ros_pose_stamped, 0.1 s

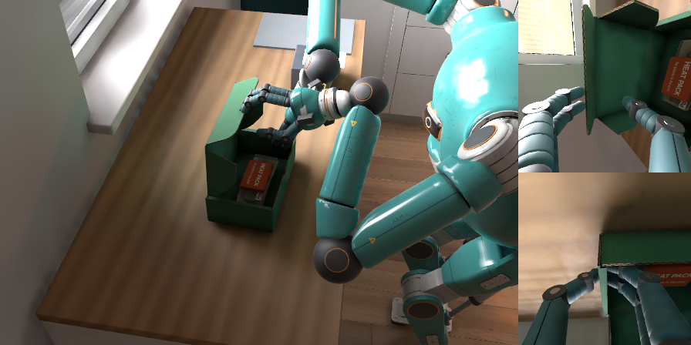R 491 10 61, 36 -2 -93, 6 100 0, 3, tips 0 -12 144, 12 8 146, -12 8 146. L 526 138 226, 91 -8 -41, -41 5 -91, 53, tips 0 34 146, 12 -36 147, -12 -35 147. Base. Camera 363 1001 951, 13 -70 -71, -99 -17 -1
right_pose: {position: {x: 0.4914, y: 0.0098, z: 0.0613}, orientation: {x: 0.030, y: 0.983, z: -0.004, w: 0.181}}
right_gripper: {position: 0.0031}
right_thumb: {thumb_x: 0.0000, thumb_y: -0.0121, thumb_z: 0.1442}
right_index: {index_x: 0.0115, index_y: 0.0083, index_z: 0.1459}
right_middle: {middle_x: -0.0115, middle_y: 0.0079, middle_z: 0.1462}
left_pose: {position: {x: 0.5256, y: 0.1380, z: 0.2255}, orientation: {x: -0.564, y: 0.622, z: -0.399, w: 0.369}}
left_gripper: {position: 0.0528}
left_thumb: {thumb_x: 0.0000, thumb_y: 0.0341, thumb_z: 0.1457}
left_index: {index_x: 0.0115, index_y: -0.0362, index_z: 0.1466}
left_middle: {middle_x: -0.0115, middle_y: -0.0354, middle_z: 0.1468}
base: {forward: 0.0000, left: 0.0000, turn_left: 0.000}

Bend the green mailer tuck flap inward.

right_pose: {position: {x: 0.4912, y: 0.0102, z: 0.0619}, orientation: {x: 0.030, y: 0.983, z: -0.005, w: 0.181}}
right_gripper: {position: 0.0000}
right_thumb: {thumb_x: 0.0000, thumb_y: 0.0170, thumb_z: 0.1262}
right_index: {index_x: 0.0115, index_y: -0.0156, index_z: 0.1328}
right_middle: {middle_x: -0.0115, middle_y: -0.0180, middle_z: 0.1313}
left_pose: {position: {x: 0.5178, y: 0.1437, z: 0.2322}, orientation: {x: -0.590, y: 0.636, z: -0.359, w: 0.344}}
left_gripper: {position: 0.0498}
left_thumb: {thumb_x: 0.0000, thumb_y: 0.0342, thumb_z: 0.1457}
left_index: {index_x: 0.0115, index_y: -0.0336, index_z: 0.1466}
left_middle: {middle_x: -0.0115, middle_y: -0.0320, middle_z: 0.1465}
